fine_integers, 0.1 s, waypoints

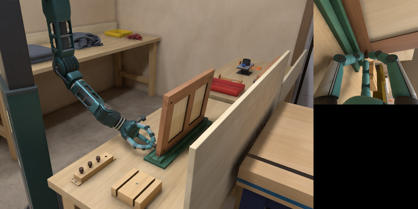R 269 -389 831, 29 -94 -16, -64 -32 70, 15, tips 0 -14 151, 14 8 151, -15 8 151. Base. Camera -241 -1106 1422, 54 73 -43, 81 -58 3
26911,-38907,83062,17499,-4351,7850,1512,0,-1449,15078,1415,817,15067,-1451,838,15137,0,0,0

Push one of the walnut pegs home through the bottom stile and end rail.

26573,-38233,83052,17355,-4312,7893,1857,0,-1699,15179,1514,866,15167,-1555,840,15140,-109,0,1
